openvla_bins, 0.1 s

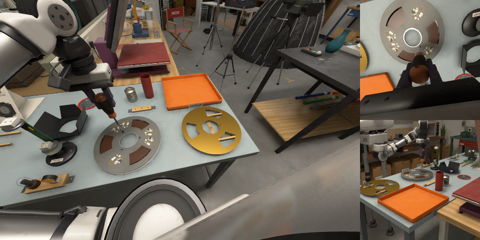R -246 -54 398, 0 64 77, -97 18 -15, 31. Base. Camera 453, 0 -65 -76

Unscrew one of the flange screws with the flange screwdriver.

128 128 128 128 103 99 50 128 128 128
